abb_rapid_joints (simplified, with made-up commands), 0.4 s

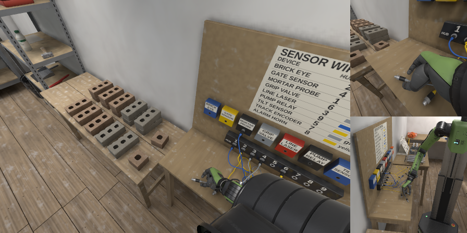R joints -34 32 93 -18 86, 313 -349 871, 34 38 -86, 68 -73 -5, 15, tips 15 26 124, 15 68 125, 7 44 74, -10 40 66. Torso joints 918. Base. Head -34 46. Camera 117 -46 1674, 58 -39 -72, -56 -83 0
MoveAbsJ [-33.6,31.7,93.3,-18.4,86.0], v10, fine, tool0;
g_MoveTo 15.3;
Set_thumb [15.1,25.7,124.5];
Set_index [15.3,68.3,125.3];
Set_middle [6.6,43.7,74.1];
Set_ring [-10.0,40.0,65.9];
Set_torso [917.6];
Set_base [0.0,0.0,0.0];
Set_head [-34.3,45.8];

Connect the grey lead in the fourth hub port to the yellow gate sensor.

MoveAbsJ [-33.7,31.6,92.3,-16.6,84.5], v20, fine, tool0;
g_MoveTo 14.8;
Set_thumb [15.2,25.8,124.5];
Set_index [14.8,68.6,125.5];
Set_middle [6.5,43.8,74.3];
Set_ring [-10.0,39.8,65.2];
